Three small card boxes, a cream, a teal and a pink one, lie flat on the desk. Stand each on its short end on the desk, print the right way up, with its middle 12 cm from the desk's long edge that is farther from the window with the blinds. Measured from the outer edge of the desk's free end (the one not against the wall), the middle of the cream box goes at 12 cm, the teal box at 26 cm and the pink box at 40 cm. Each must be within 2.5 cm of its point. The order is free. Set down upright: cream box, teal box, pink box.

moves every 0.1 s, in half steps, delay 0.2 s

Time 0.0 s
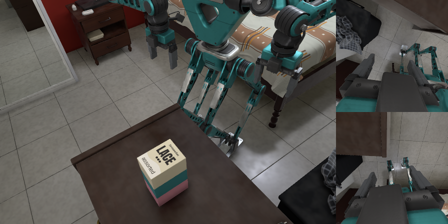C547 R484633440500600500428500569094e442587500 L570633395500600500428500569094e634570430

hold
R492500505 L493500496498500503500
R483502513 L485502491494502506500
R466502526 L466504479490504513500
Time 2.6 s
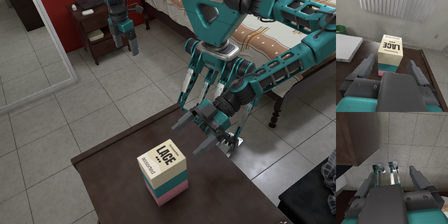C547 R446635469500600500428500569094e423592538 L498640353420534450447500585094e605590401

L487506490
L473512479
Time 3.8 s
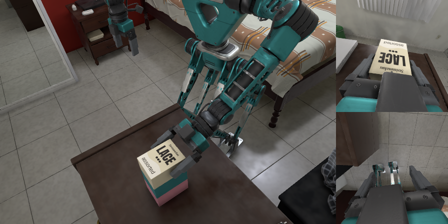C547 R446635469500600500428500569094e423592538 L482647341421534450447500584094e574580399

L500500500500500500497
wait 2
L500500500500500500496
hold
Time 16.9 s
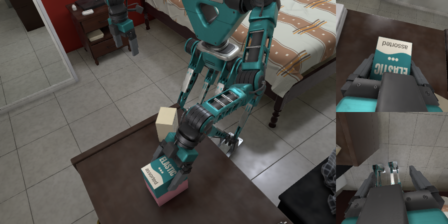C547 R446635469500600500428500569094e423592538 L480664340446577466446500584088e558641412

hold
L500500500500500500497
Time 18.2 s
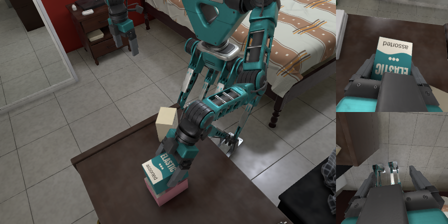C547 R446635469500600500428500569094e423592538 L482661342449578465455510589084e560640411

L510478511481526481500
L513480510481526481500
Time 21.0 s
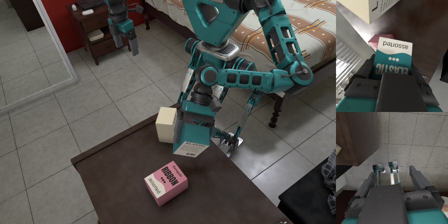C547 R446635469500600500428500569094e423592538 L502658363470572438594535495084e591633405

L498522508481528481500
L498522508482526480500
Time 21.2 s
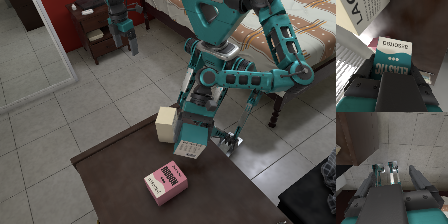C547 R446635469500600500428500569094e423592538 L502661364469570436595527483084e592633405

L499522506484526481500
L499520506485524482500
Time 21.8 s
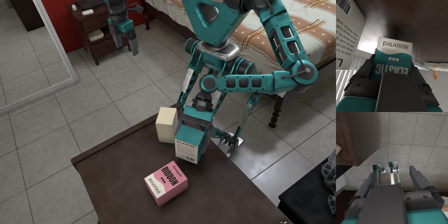C547 R446635469500600500428500569094e423592538 L502667366465565432589502455084e595633405

hold
hold
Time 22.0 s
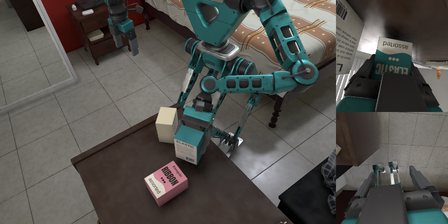C547 R446635469500600500428500569094e423592538 L502668366464564432588500453084e595633405

L500498500
L500500500
L500510500
L502520501
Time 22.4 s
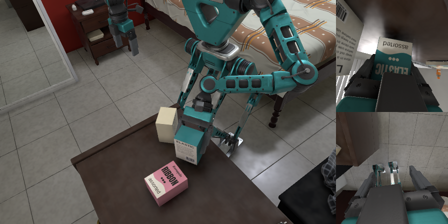C547 R446635469500600500428500569094e423592538 L502668366465564432589500454084e595633405

L502522501e500492496
L500518500e499482490
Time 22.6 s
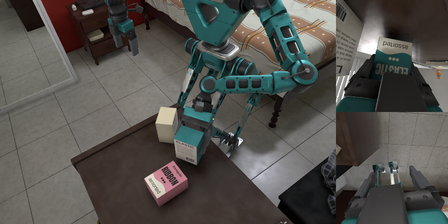C547 R446635469500600500428500569094e423592538 L502670366465564432589500454084e595634406

L501512498e500486493
L503508499e500490496
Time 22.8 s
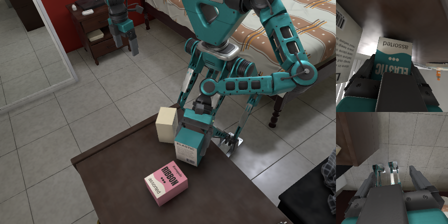C547 R446635469500600500428500569094e423592538 L502672366465564432589500454084e595632405

Le499494497
hold
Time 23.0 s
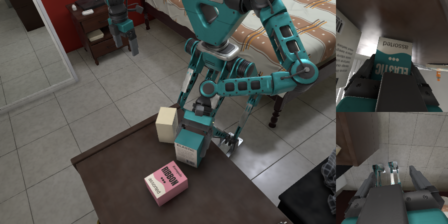C547 R446635469500600500428500569094e423592538 L502673366465564432589500454084e595631404

hold
L502502501500500500510
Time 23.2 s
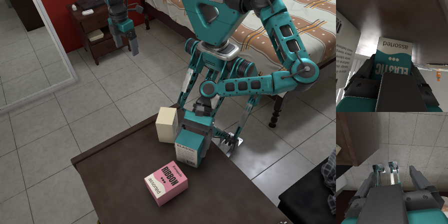C547 R446635469500600500428500569094e423592538 L502673366465564432589500454084e595631404

hold
hold
hold
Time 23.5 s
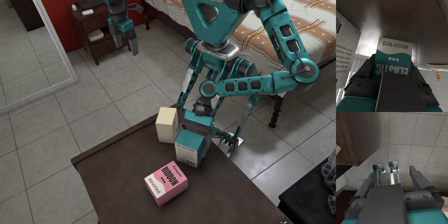C547 R446635469500600500428500569094e423592538 L502673366465564432589500454085e595631404

hold
hold
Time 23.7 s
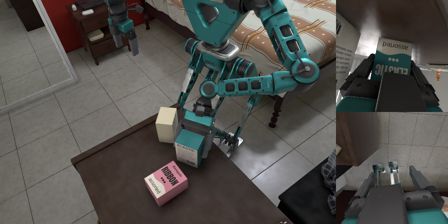C547 R446635469500600500428500569094e423592538 L502673366465564432589500454094e595631404

L496492495
L491480488
L484462476500502500500
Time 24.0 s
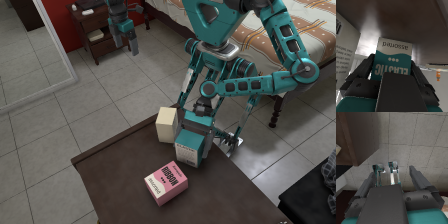C547 R446635469500600500428500569094e423592538 L502673366465564432589500454094e595631404

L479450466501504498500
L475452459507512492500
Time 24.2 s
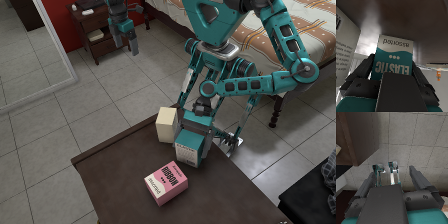C547 R446635469500600500428500569094e423592538 L501670364465564432589500453094e593629403

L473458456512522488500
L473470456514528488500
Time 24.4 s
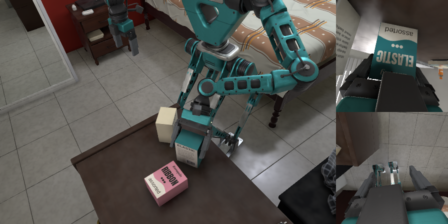C547 R446635469500600500428500569094e423592538 L498665360464566434587499451094e591627402

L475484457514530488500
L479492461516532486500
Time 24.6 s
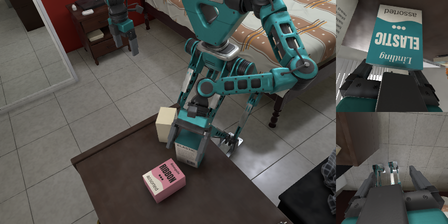C547 R446635469500600500428500569094e423592538 L495660355461571441582498443094e588623400

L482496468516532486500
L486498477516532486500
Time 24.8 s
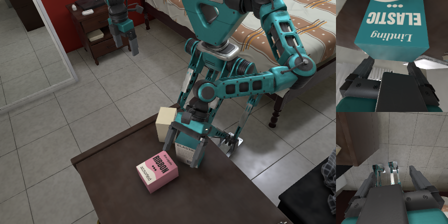C547 R446635469500600500428500569094e423592538 L492659350458576450575497434094e584621399

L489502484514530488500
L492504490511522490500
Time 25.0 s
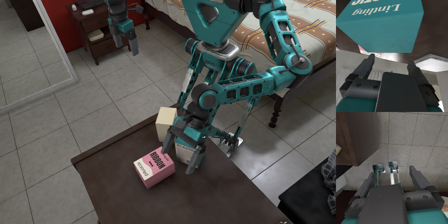C547 R446635469500600500428500569094e423592538 L490659347457581460566498425094e580619398

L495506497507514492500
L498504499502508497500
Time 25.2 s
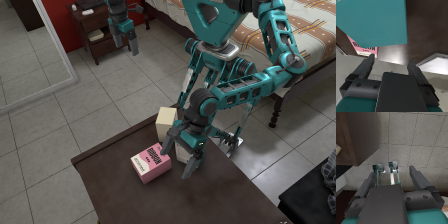C547 R446635469500600500428500569094e423592538 L489659345457585469558500418094e576618398

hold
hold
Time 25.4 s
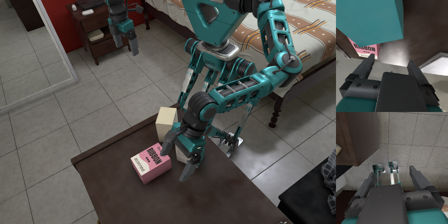C547 R446635469500600500428500569094e423592538 L489660345458587473554500416094e575618398

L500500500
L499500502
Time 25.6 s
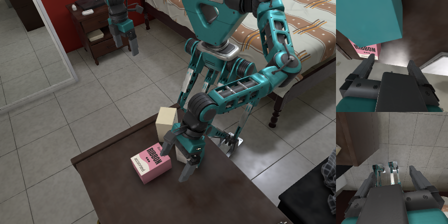C547 R446635469500600500428500569094e423592538 L489660345458587473553500415094e575618398

L492500509501500498500
L481500519502500497500
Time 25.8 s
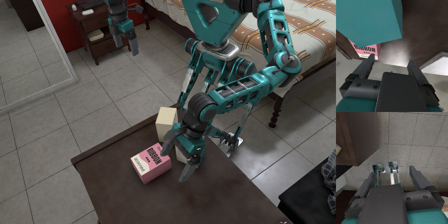C547 R446635469500600500428500569094e423592538 L489660345458586473553500415094e575618398

L460500534503500495500
L447498549503500495500
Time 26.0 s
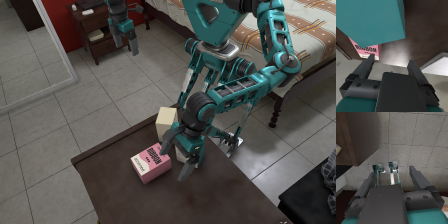C547 R446635469500600500428500569094e423592538 L487660347459587474553500415094e573618398

L448496555504500493500
L455496555504502493500
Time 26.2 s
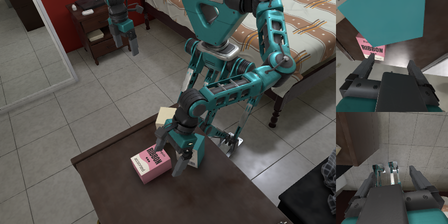C547 R446635469500600500428500569094e423592538 L481660352460588475553500415094e568617399

L466498540503500495500
L478498524502500497500
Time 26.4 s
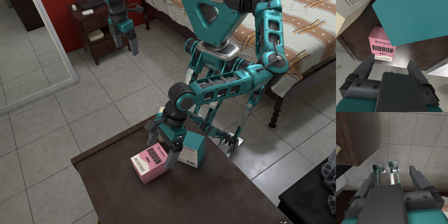C547 R446635469500600500428500569094e423592538 L476659359463590477553500415094e564617399

L491500511
hold
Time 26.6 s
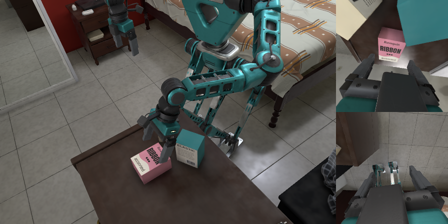C547 R446635469500600500428500569094e423592538 L473659362464591477553500415094e561617400

L500500500
hold
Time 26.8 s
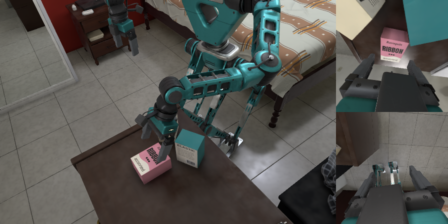C547 R446635469500600500428500569094e423592538 L473659362464591477553500415094e561617400

L498502499
L493516496
L486536492
L479556488
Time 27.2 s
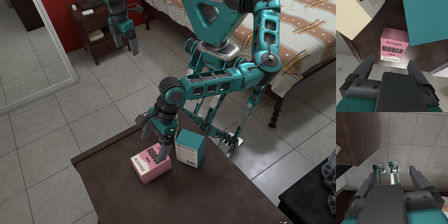C547 R446635469500600500428500569094e423592538 L473659362464591477553500415094e560617400

L473568483
L473566483
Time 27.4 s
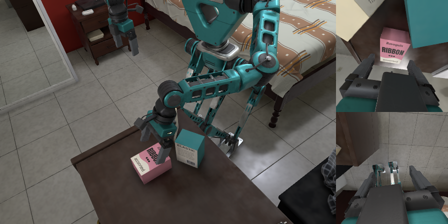C547 R446635469500600500428500569094e423592538 L471664360464591478553500415094e557619402

L479554485
L486538489
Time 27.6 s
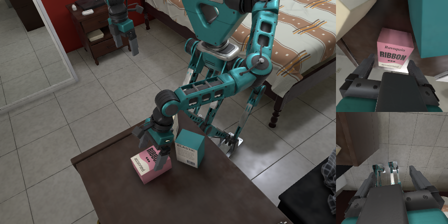C547 R446635469500600500428500569094e423592538 L468673359464591478553500415094e552621404

L491524495
L497510498
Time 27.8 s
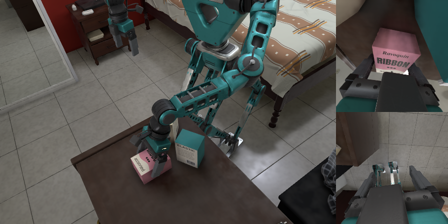C547 R446635469500600500428500569094e423592538 L465678357464591478553500415094e548623406

hold
L500500500
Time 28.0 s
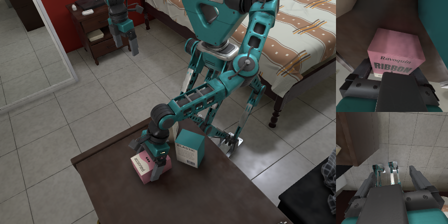C547 R446635469500600500428500569094e423592538 L465680357464591478553500415094e547623407

hold
L500500500500498500497
L500500500500500500496
